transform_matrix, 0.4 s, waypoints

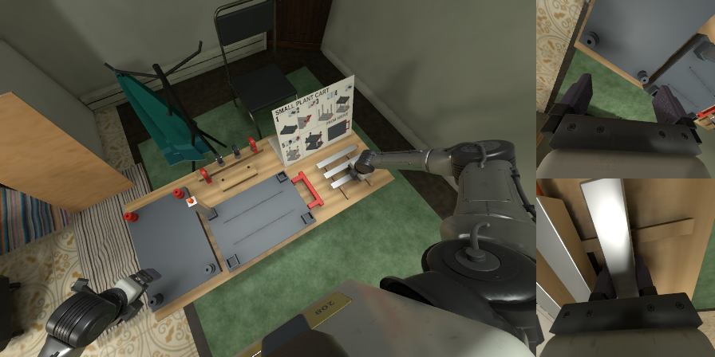R 313 -572 22, 0 -17 -99, -100 0 0, 30. L 287 340 265, 8 -2 -100, 47 -88 6, 94. Base. Head -29 69. Camera 209 -27 869, 32 -17 -93, -48 -88 0
right matrix: 0.001 -1.000 -0.002 0.313 -0.985 -0.001 -0.172 -0.572 0.172 0.002 -0.985 0.022; gripper: 0.030
left matrix: 0.880 0.469 0.080 0.287 0.472 -0.881 -0.024 0.340 0.060 0.059 -0.996 0.265; gripper: 0.094
base: 0.000 0.000 0.000
head: -0.498 1.200

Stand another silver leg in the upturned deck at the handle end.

right matrix: 0.003 -1.000 -0.005 0.313 -0.985 -0.002 -0.172 -0.572 0.172 0.005 -0.985 0.038; gripper: 0.000
left matrix: 0.880 0.469 0.081 0.287 0.472 -0.881 -0.024 0.340 0.060 0.059 -0.996 0.265
head: -0.489 1.200
